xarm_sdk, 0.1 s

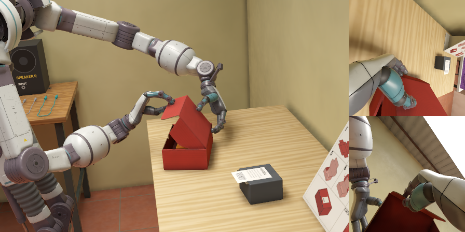R 592 36 199, 99 -9 -6, 6 -1 100, 0, tips 23 50 152, 31 68 154, 6 69 153. L 739 49 125, -39 -90 -20, -56 5 83, 86, tips 21 -5 153, 29 -110 155, 6 -112 154. Base. Camera 748 -1777 823, -7 93 -35, 100 5 -8
right.set_servo_cartesian([591.8, 36.4, 199.2, 93.6, 0.0, 85.0])
right.set_gripper_position(0)
right.move_thumb(22.7, 49.6, 152.5)
right.move_index(30.9, 68.1, 154.0)
right.move_middle(6.3, 69.0, 153.3)
left.set_servo_cartesian([738.9, 48.8, 125.5, 103.9, -31.6, -30.7])
left.set_gripper_position(611)
left.move_thumb(21.0, -5.2, 153.5)
left.move_index(29.4, -110.4, 155.1)
left.move_middle(6.1, -111.9, 154.1)
base.move(0.0, 0.0, 0.0)

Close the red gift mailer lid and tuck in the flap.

right.set_servo_cartesian([600.7, 35.3, 189.0, 94.2, 0.1, 85.0])
right.set_gripper_position(1)
right.move_thumb(24.7, 66.6, 146.4)
right.move_index(28.9, 54.1, 148.0)
right.move_middle(6.3, 63.0, 151.3)
left.set_servo_cartesian([737.7, 49.3, 124.8, 103.7, -31.1, -30.7])
left.set_gripper_position(590)
left.move_thumb(21.1, -5.4, 153.5)
left.move_index(29.4, -110.6, 155.1)
left.move_middle(4.1, -105.9, 154.1)
base.move(0.1, 0.1, 0.0)
